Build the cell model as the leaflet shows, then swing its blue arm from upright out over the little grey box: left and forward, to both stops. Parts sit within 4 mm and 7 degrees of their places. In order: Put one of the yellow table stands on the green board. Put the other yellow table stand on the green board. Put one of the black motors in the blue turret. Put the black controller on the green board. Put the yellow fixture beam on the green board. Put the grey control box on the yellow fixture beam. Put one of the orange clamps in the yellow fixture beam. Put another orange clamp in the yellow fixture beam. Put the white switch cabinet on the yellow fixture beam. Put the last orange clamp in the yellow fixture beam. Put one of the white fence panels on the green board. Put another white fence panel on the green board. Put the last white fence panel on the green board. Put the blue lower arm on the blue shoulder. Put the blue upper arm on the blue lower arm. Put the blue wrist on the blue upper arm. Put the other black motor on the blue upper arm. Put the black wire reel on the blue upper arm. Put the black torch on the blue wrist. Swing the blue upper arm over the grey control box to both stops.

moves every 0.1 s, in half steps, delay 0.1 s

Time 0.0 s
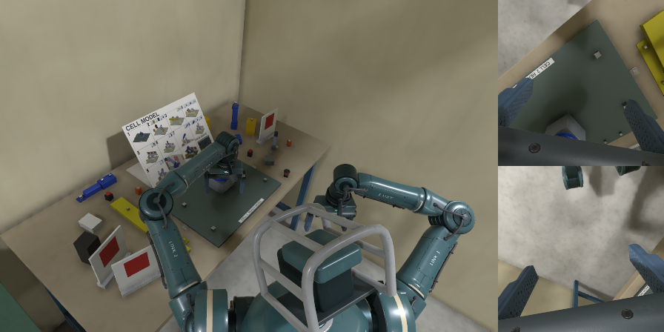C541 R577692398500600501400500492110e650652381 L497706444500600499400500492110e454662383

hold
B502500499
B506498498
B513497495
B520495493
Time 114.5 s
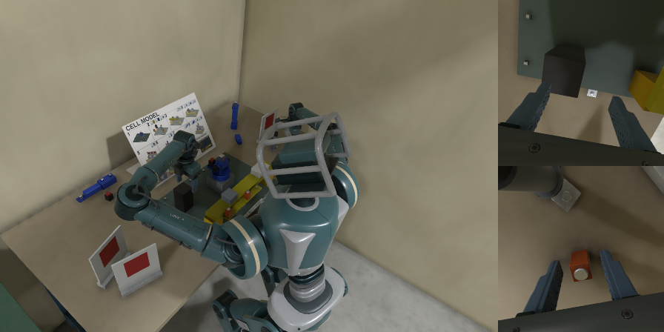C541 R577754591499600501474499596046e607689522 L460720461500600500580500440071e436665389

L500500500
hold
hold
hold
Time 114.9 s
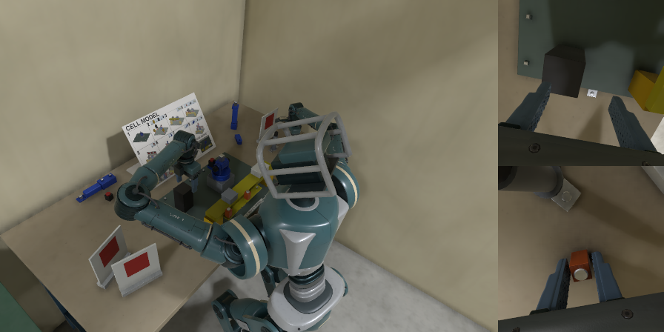C541 R577754591499600501474499596023e607689522 L460720461500600500580500440071e436665389

hold
R500496500
R500478498
R498456490500502500500
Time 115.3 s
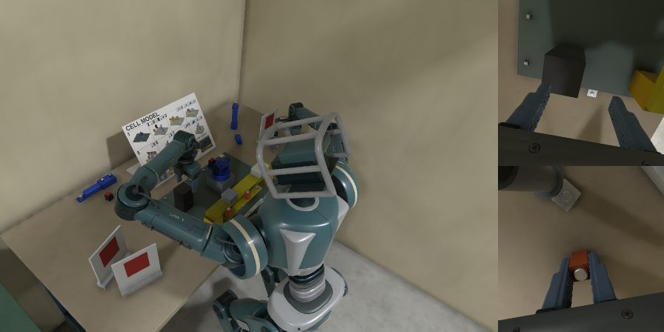C541 R577753591499600500474499596020e607688522 L460720461500600500580500440071e436665389

R495436464500508500500
R491428438500512500500
R490428418500514500500
R488434410498516500500
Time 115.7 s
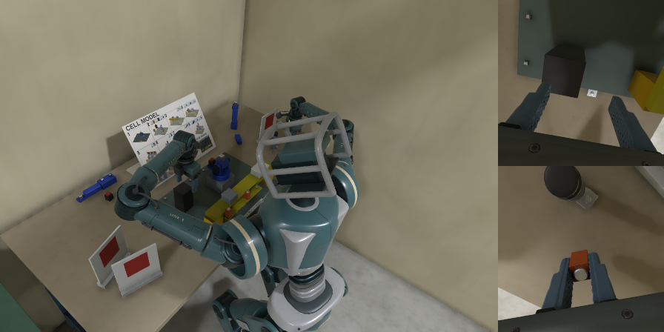C541 R576740582499600502479498598020e617682519 L460720461500600500580500440071e436665389

R488440404498518500500
R488442402498520500500e555482471
R486442402498522500500
R486442402498524500500
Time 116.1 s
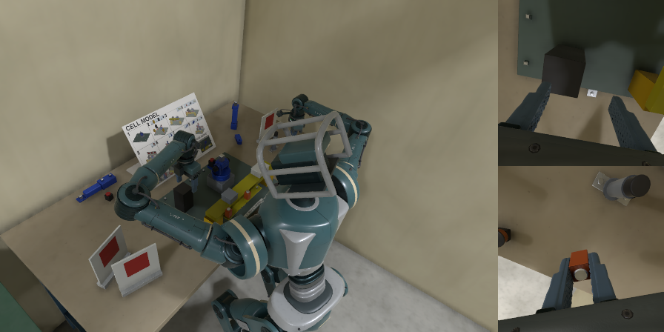C541 R574727562499600502493498600020e631677513 L460720461500600500580500440071e436665389

R482444400498524500500
R478448399498524500500
R472452399498524500500
R466458399498526500500
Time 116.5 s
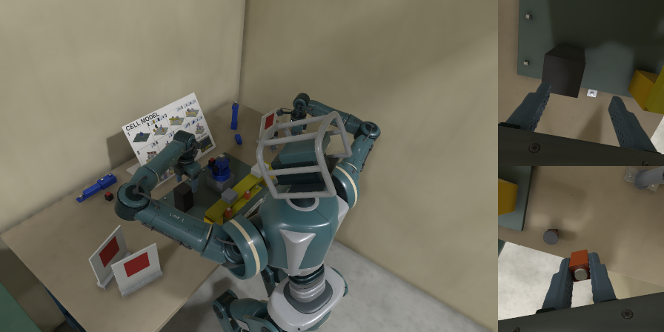C541 R570716541499600502510498600020e638676509 L460720461500600500580500440071e436665389

R458464399498526500500e488472500
R452468399498526500500e478464503
R446474399498524500500e468456505
R442482401498524500500
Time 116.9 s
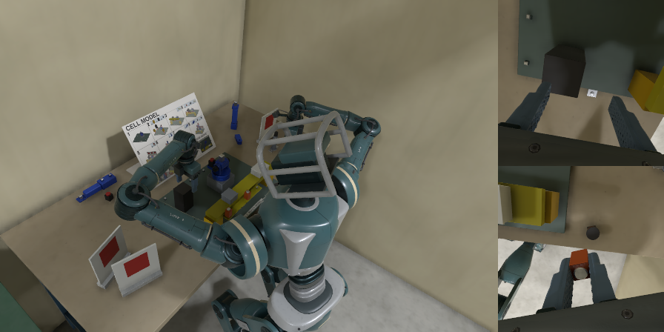C541 R561708520499600502528498596019e636671509 L460720461500600500580500440071e436665389

R436488404498524500500
R430494406498524500500
R428500408498522502500
R426506408498520502500e416446500
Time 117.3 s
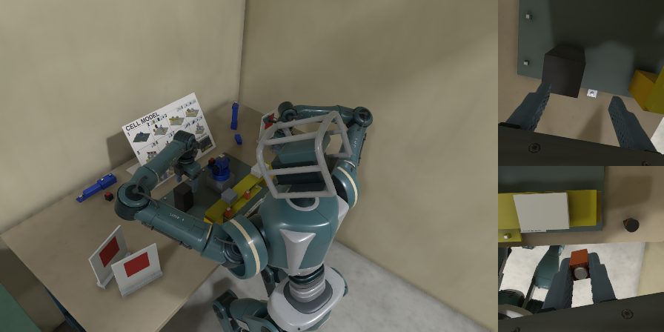C541 R548707500500600502544498590019e625661511 L460720461500600500580500440071e436665389

R426516410498518500500e408446496
R430528414498516500500e404456494
R442546429498514502500e414476496
R455560447498512502500e426492500
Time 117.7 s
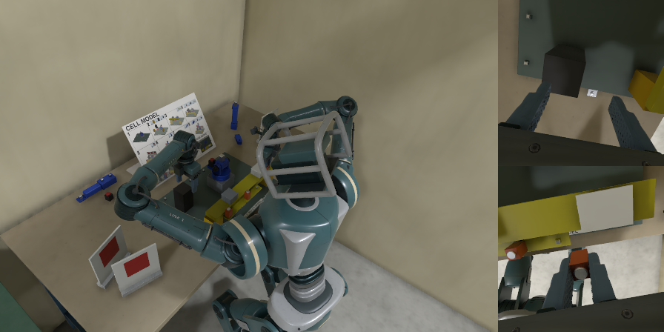C541 R534711482500600502555498584019e606650510 L460720461500600500580500440071e436665389

R473558469e450504505
R488546488498504502500
R498526496
hold
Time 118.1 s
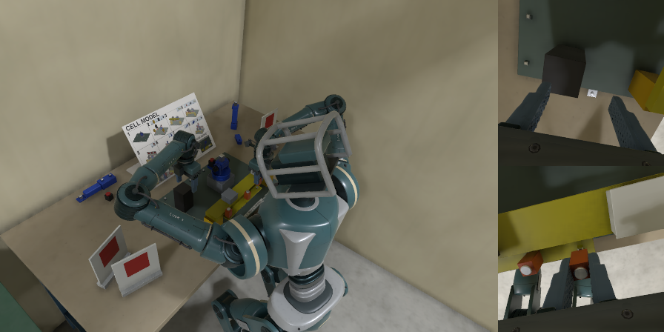C541 R530722476499600501559500581019e595650510 L460720461500600500580500440071e436664389

hold
hold
R498502502
R498506502
R498508502
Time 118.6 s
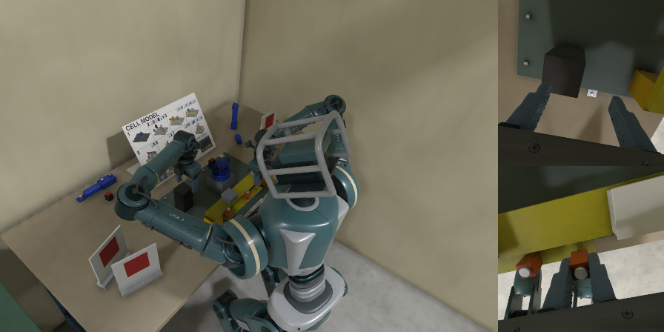C541 R529722476499600501559500581019e595651511 L460720461500600500580500440071e436664389

R498508500
R498510500
R500512500
R500512500
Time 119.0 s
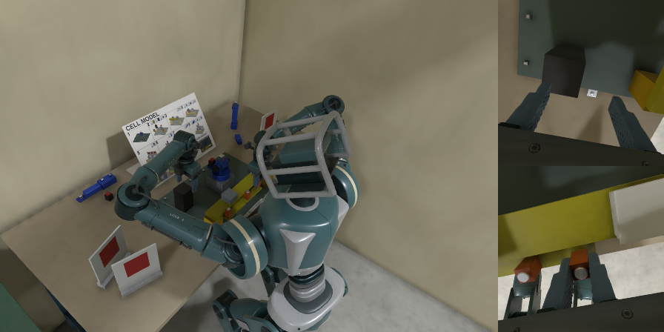C541 R529725477499600501559500581019e594651511 L460720461500600500580500440071e436664389

R500512500
R500512500
R500498500
R500492500
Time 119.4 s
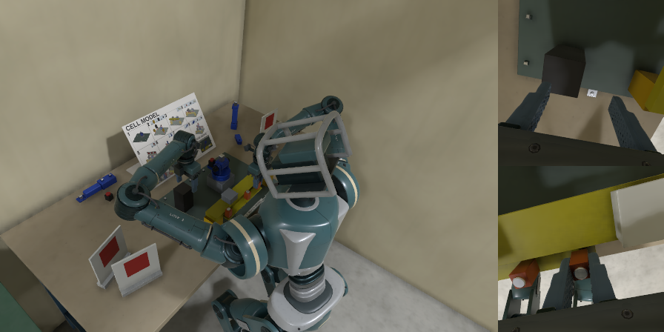C541 R529727477499600501559500581019e593652512 L460720461500600500580500440071e436664389

hold
hold
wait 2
R500496500
R500492500
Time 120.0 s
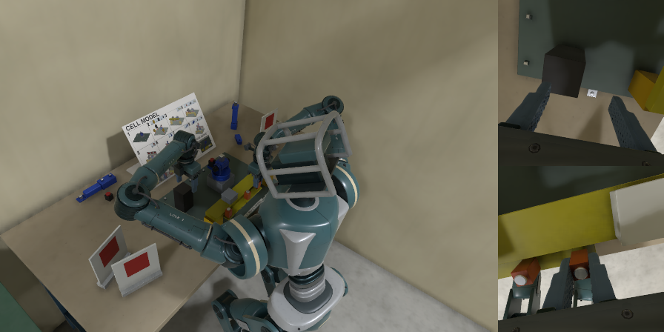C541 R529726477499600501559500581019e593652512 L460720461500600500580500440071e436664389

R500490500
R500492500
hold
R500498500
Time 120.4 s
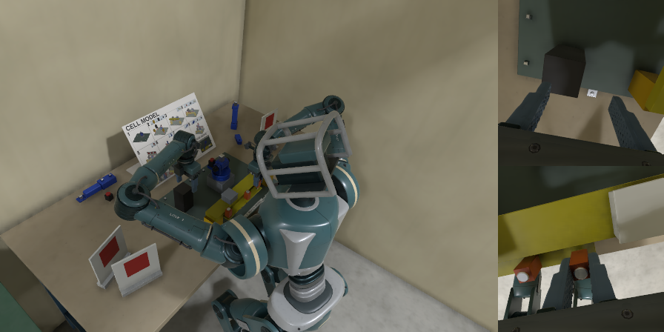C541 R529724477499600501559500581019e594651511 L460720461500600500580500440071e436664389

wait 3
R500502500
R500504500
R500508500
R500512500
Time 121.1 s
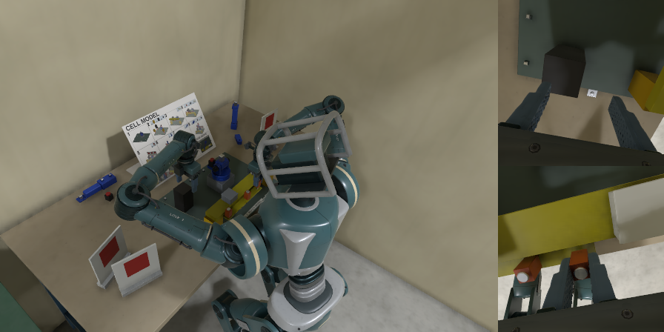C541 R529724477499600501559500581019e594651511 L460720461500600500580500440071e436664389

R500512500
R500512500
R500512500
R500512500
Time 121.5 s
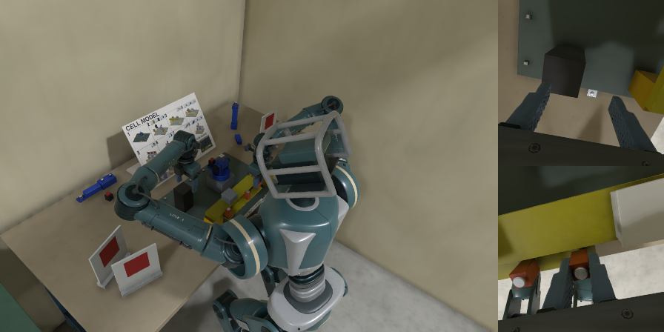C541 R529727477499600501559500581019e593652512 L460720461500600500580500440071e436664389

R500512500
R500508500
R500500500
hold
hold
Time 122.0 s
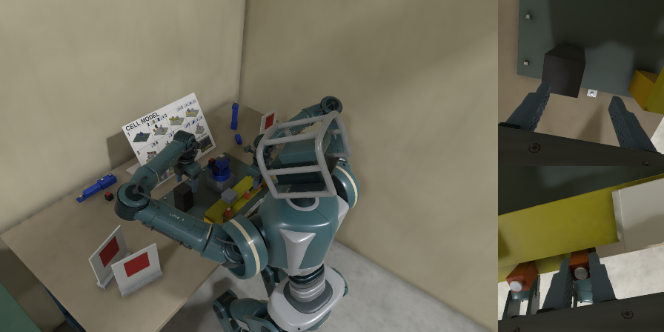C541 R529728477499600501559500581019e593653512 L460720461500600500580500440071e436664389

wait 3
R500500500500500500521 L484496490500500500462
L465494475
L441490461
R500494500 L425486450
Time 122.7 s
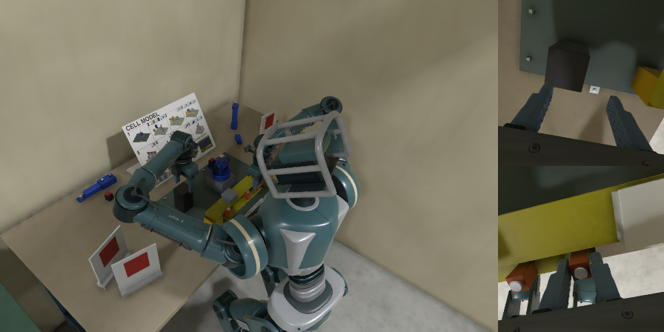C541 R529728477499600501559500581030e593653512 L456719459500600500580500440060e435665386

R500476500 L417484446
R500458502500496500500 L415484442
R500448508500480498500 L413484442e497510440
R502450518500460498500 L413482442e501506446
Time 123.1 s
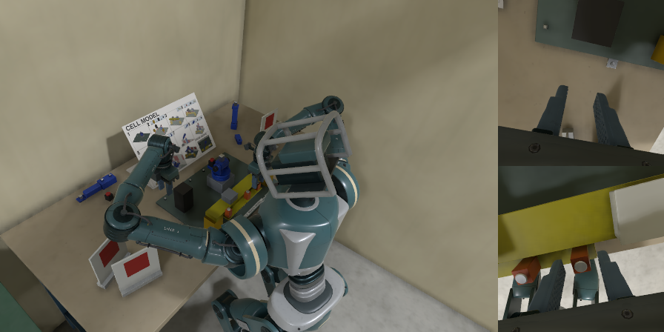C541 R529724477499600501558500582040e594652512 L440716448500600500580500440033e433669373

R503458526500446500500 L413484442
R507468530498440500500 L413484442
R507474532500438500500 L413484444
R505478532500436500500 L413484444
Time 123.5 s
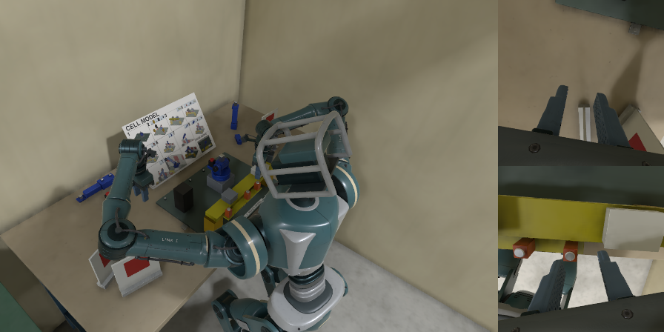C541 R530714481500600500526500596040e599653512 L421713435501600500580500440033e433671362

R505480532500436500500 L413484442
R505482532500436500500e512512504 L413484442
R507482536500438500500 L413484442
R507482538500440500500 L413484442498500502500
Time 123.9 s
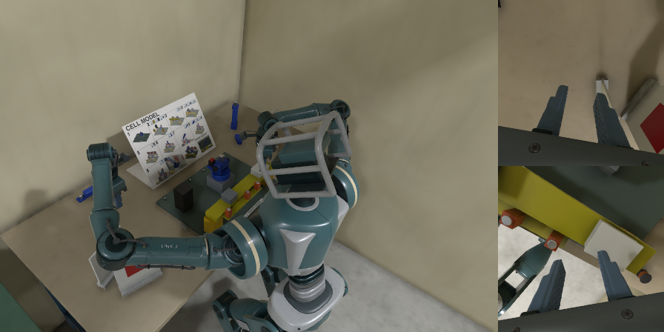C541 R531710487499600500486500599040e602657514 L405710424501600500580500440033e434674357

R507482538500448500500 L413484444e500490508
R507486534500460498500 L415484444e500486514
R504490520502478500500 L415482444e499486522
R502496508502492500500 L417484446
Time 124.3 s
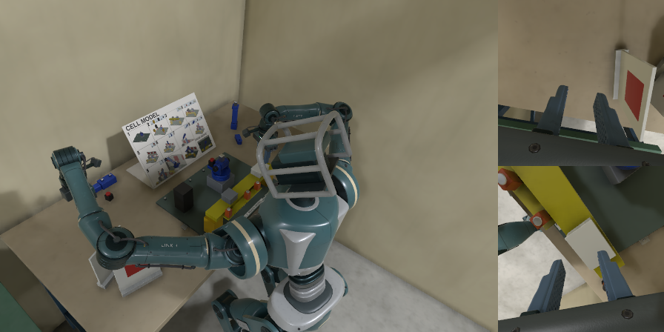C541 R533706496500600500446500584040e605660515 L385706411501600500580499440033e434672358

R500500500 L429488456
L445492467
L470494483
L490498494
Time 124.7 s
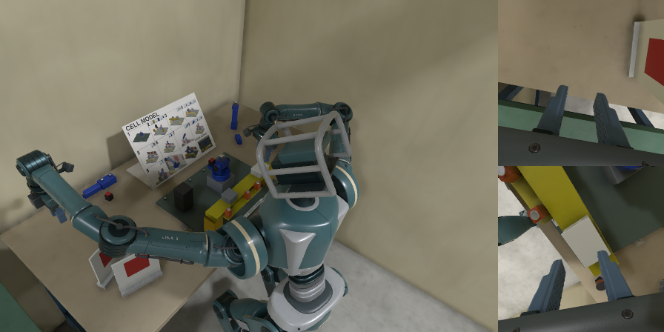C541 R533706497500600501443499582040e606660515 L372703401501600500580499440033e433670365

hold
hold
L498500502
B500497502
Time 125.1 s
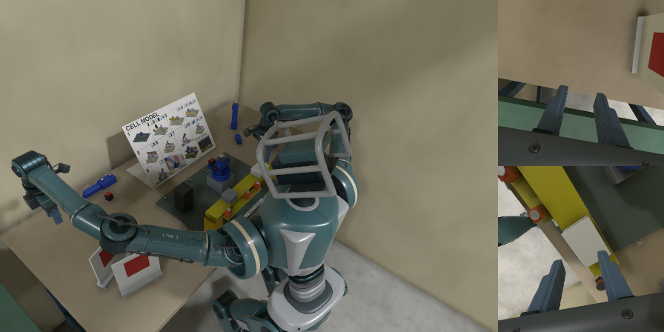C541 R533706497500600501443499582040e605660515 L369703400500600499580500440033e433670366

B501493505
B502487510
B503481514
B503476517
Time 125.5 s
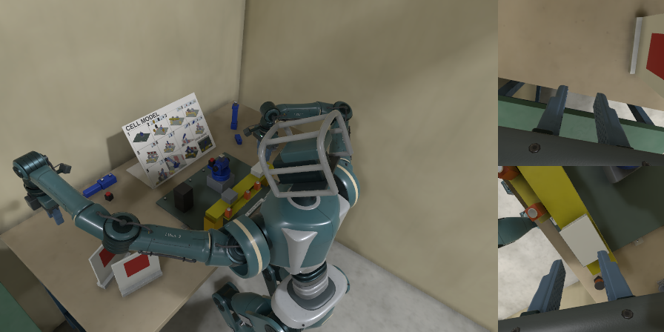C541 R533706498500600501442499581040e606660518 L371703399500600499581500441033e435670367

B504472520
B505469522
B505466525
B505465526
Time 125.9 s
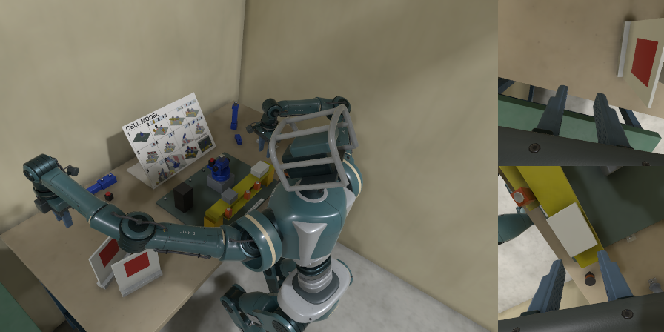C541 R536706505500600501437499578040e607660529 L379703397500600499584500446033e445670368

B505463527
B506463527
B506463527
B506464526
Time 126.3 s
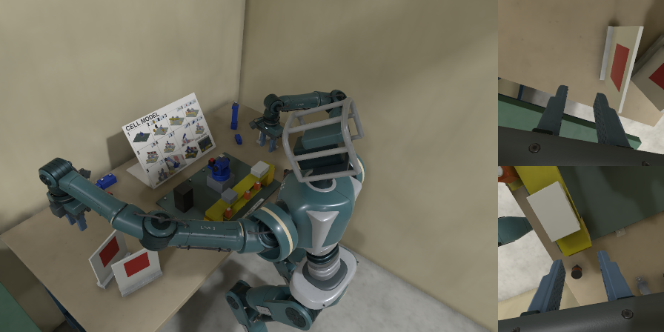C541 R538706514500600501431499573040e607660544 L390703394500600499588500453033e459670371

B505466525
B504469523
L500500500 B504473520
B503477517
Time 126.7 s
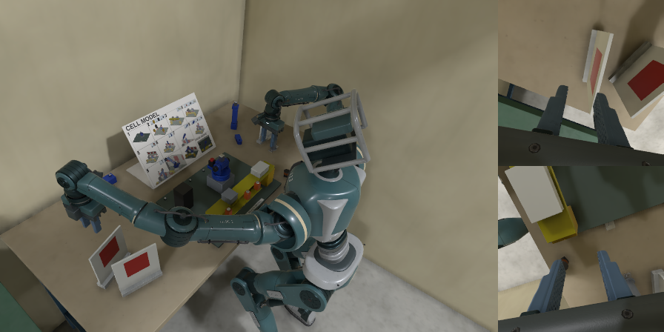C541 R539706523500600501426499567040e606660558 L401703393500600499591500459033e471670374

B503482513
B502487509
B501493505
hold
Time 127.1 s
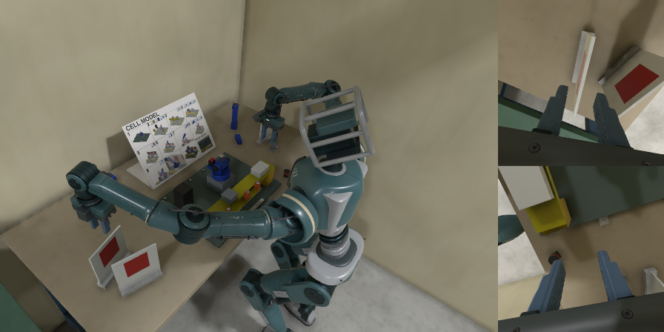C541 R540706528500600501423499564040e605660565 L407703392500600499593500463033e477670377

hold
hold
hold
L500522498
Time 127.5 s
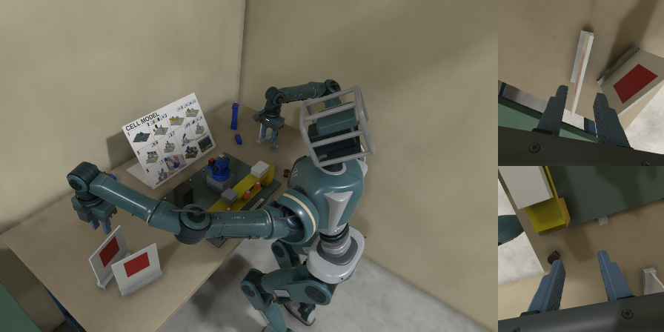C541 R540706528500600501423499564040e605660566 L407703392500600499593500464033e478670377

L498546496
L498572494
L498582496
L500578496
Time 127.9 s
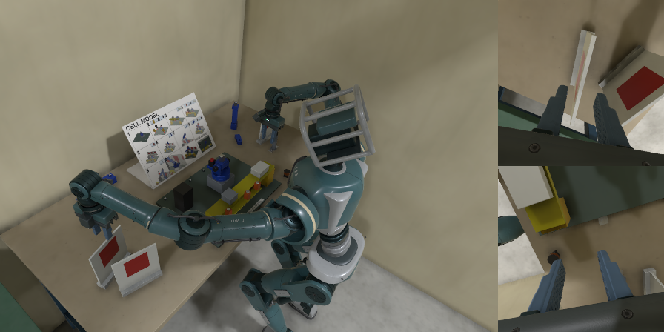C541 R540706528500600501423499564040e605660566 L407711391500600499593500464033e478674373

L500562498
L500544500
L500530502
L500516500
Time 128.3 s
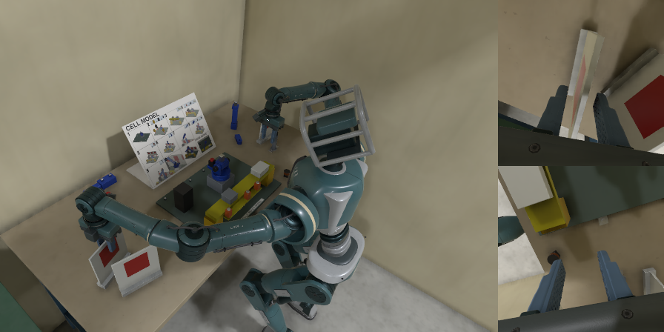C541 R540706528500600501423499564040e605660566 L407724391500600499593500463033e479679369

hold
hold
L500500500500500500474
hold
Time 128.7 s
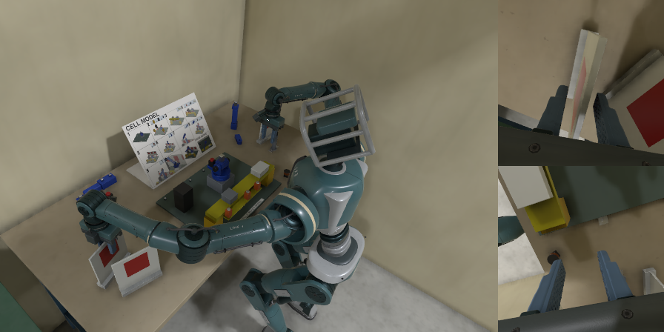C541 R540706529500600501423499564040e605660566 L407727391500600499593500463032e479680369

hold
hold
hold
hold
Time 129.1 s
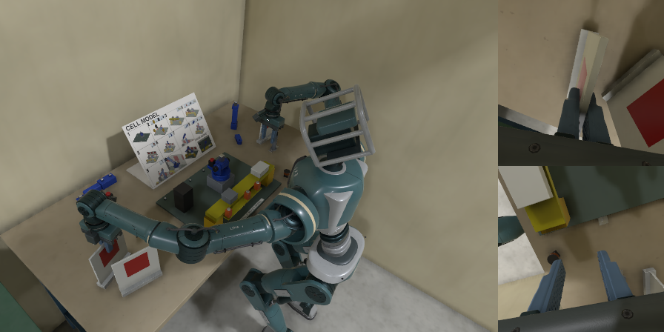C541 R540706529500600501423499564040e605660566 L407727391500600499593500464006e479680369

L500496502
L500478504500500500497
L502460512
L507450540
L512452572500502500506
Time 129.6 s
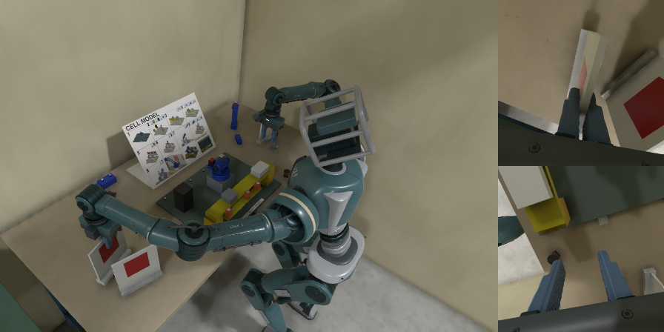C541 R540706528500600501423499564040e605660566 L407722393500600499593500464006e478678370

L516462596500506500500
L518474606500506500500
L519480608500504498500e487482552
L519482610500506498500e489480558
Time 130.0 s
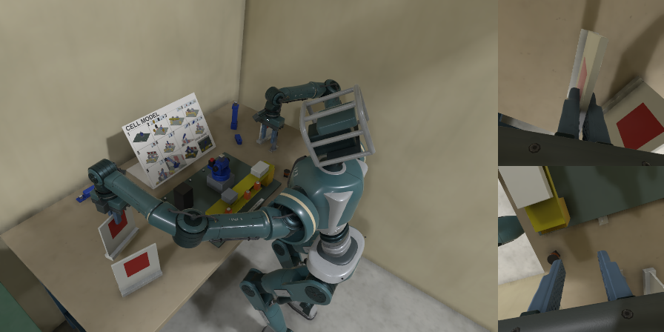C541 R540706528500600501423499564040e605660566 L410715413500600499592500461006e476675377

L521482611500506500500e491480560
L523484611500506500500
L525486609500506500500
L531488609502508500500
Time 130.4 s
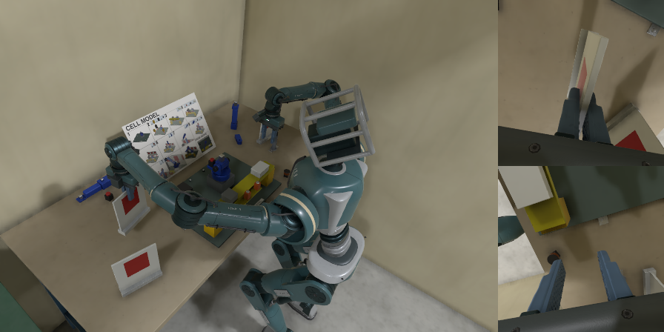C541 R540706528500600501423499564040e605660566 L415711436501600499590499457006e474671390

L536488605502508500500
L542488605500508500500
L546490603500506500500
L550492601500508500500
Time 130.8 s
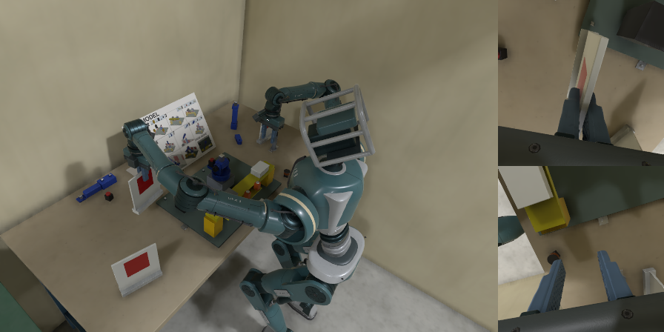C541 R540706528500600501423499564040e605660566 L423709459501600499588499452006e473669404

L554492597502508500500
L560494595502508500500
L564496594500506500500
L568498590500506500500e517486558
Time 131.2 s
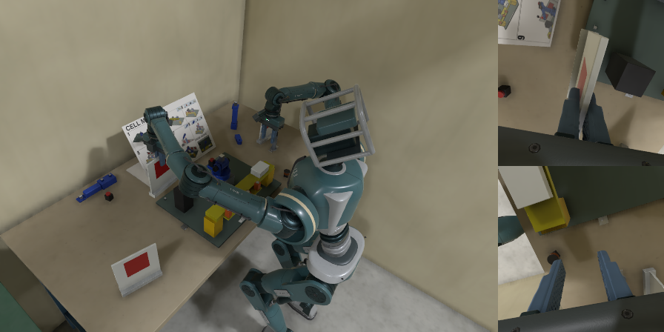C541 R540706528500600501423499564040e605660566 L435708479500600500585499447006e475667416

L570498588500506500500
L570498588500506500500
L570502590500506500500
L570508586
